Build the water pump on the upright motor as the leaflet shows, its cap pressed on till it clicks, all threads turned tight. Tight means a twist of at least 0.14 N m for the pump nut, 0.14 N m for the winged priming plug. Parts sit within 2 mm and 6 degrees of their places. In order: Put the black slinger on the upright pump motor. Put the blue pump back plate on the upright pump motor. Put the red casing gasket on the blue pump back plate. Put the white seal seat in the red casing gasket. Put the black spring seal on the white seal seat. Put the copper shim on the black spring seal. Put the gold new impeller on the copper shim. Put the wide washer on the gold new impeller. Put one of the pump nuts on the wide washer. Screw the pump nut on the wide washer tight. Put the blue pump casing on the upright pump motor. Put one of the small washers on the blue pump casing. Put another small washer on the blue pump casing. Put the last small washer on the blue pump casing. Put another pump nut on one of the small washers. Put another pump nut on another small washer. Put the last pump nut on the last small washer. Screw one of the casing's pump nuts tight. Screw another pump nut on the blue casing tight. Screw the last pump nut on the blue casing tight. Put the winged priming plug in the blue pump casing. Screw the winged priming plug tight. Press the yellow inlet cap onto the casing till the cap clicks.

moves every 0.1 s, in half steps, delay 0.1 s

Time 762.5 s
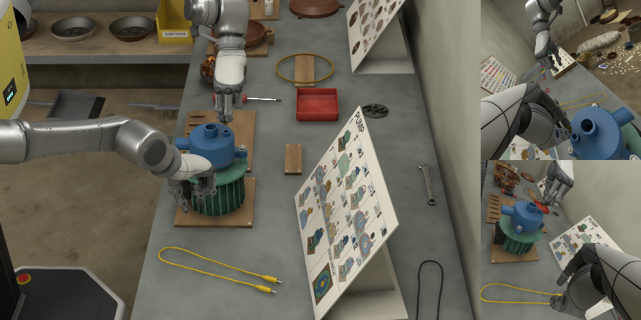C536 R463757564500600500575500567009t516532634i517569636m507547581r489544571e372675507 L479750633499600499502501600000t517456634i526441635m507441635r489453560e438675730

L500522506494500506500t500486494
L500520506t500486494
L498514504498500502500t500485495
L496508502t500485495
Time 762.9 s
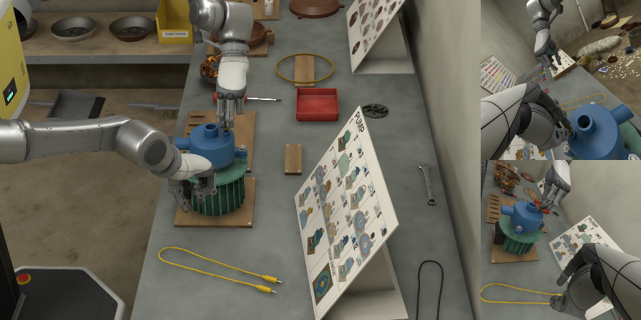C536 R463757564500600500575500567009t516532634i517569636m507547581r489544571e372675507 L479754633496600496502504600000t517456634i526441635m507441635r489453560e439680731

L496504500t500485495
Lt500485494
Lt500485494
Lt500485494
Lt500488496i498507498m499506498
